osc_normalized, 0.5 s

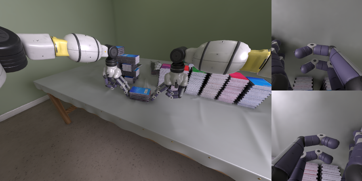R 779 -210 25, -1 -8 -100, 17 98 -8, 85, tips 29 40 152, 29 151 217, -29 152 216, -29 34 156. L 869 292 23, 1 7 -100, 17 98 7, 83, tips 29 -40 152, 29 -149 217, -29 -150 217, -29 -34 156. Camera 181 10 473, 84 9 -53, 11 -99 0

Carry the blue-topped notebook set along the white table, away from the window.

[-0.013, 0.049, -0.031, -0.070, 0.006, -0.038, 0.17, 0.000, 0.000, 0.000, 0.000, 0.000, 0.000, 0.000, -0.010, 0.005, 0.000, 0.000, 0.000, 0.026, -0.043, -0.036, 0.023, -0.007, -0.037, 0.17, 0.000, 0.000, 0.000, 0.000, 0.000, 0.000, 0.000, 0.000, 0.000, 0.000, 0.000, 0.000]
